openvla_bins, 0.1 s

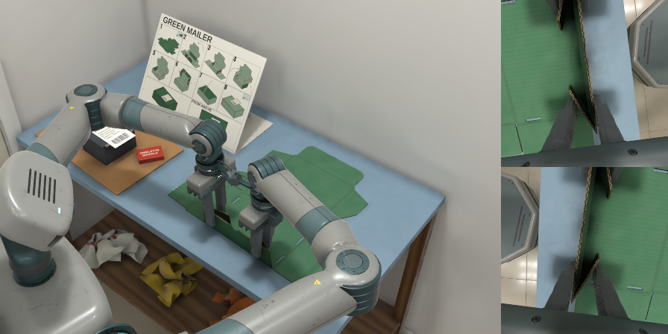R 27 199 1546, -3 71 70, 66 -51 55, 30. L -89 129 1620, 4 76 65, -66 51 -56, 30. Base. Camera 1237, 0 -74 -67

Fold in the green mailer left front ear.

135 129 126 128 128 128 85 125 123 133 128 128 128 85 128 128 128
